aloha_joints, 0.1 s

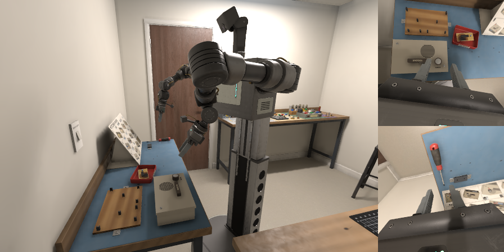R joints 57 113 -85 117 -50 -5 113, 227 -647 193, 19 -7 -98, 32 95 0, 40. L joints 97 2 -118 136 -71 -49 10, 411 32 206, 49 -31 -82, -53 -85 1, 48. Torso joints 886. Base. Camera 762 638 518, -52 -81 -27, -84 54 0
[1.699, 0.038, -2.057, 2.379, -1.235, -0.855, 0.179, 0.43, 0.988, 1.977, -1.492, 2.048, -0.875, -0.089, 1.968, 0.37, 0.886, 0.000, 0.000, 0.000]

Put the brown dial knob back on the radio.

[1.740, 0.022, -2.073, 2.393, -1.211, -0.836, 0.203, 0.43, 0.988, 1.983, -1.476, 2.054, -0.890, -0.081, 1.973, 0.37, 0.886, 0.000, 0.000, 0.000]
